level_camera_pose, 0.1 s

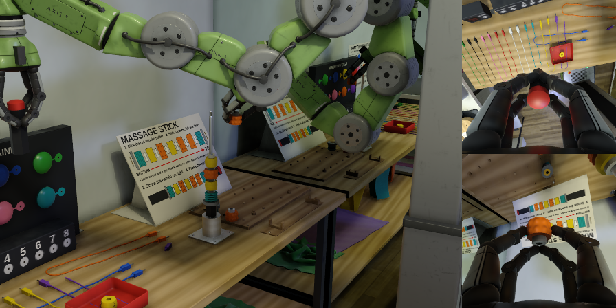R 8 348 1637, -38 75 54, -82 0 -57, 35, tips 18 -25 146, 18 26 146, -18 6 145, -18 -6 146. L -392 225 1008, 0 100 1, 74 0 67, 0, tips 18 7 146, 18 -7 146, -18 -9 145, -18 5 145. Base. Camera 1414, 0 28 96, 100 0 0
R502587659462575554418500443035t500500500i500500500m500500500r500500500 L402556502500600501574500567000t500500500i500500500m500500500r500500500 B500500500

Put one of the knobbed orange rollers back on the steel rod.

R499576654460575553420500440020t500509497i500486496m500489495r500511495 Lt499490495i506515493m506514494r504485492
